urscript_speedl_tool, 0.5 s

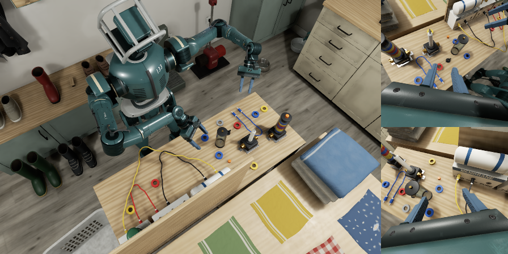R 43 1060 535, 59 76 -27, -41 -1 -91, 84. L 274 999 793, -13 77 -63, -98 -1 20, 35. Base. Camera 1264, -1 87 50, 100 1 0

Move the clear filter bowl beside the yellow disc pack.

speedl(in_tool([0.039, -0.188, 0.062, 0.13, 0.00, -0.16]), a=5) # right
rq_move(60) # right
speedl(in_tool([0.000, 0.000, 0.000, 0.00, 0.00, 0.00]), a=5) # left
rq_move(174) # left
set_base([0.000, 0.000, 0.000])
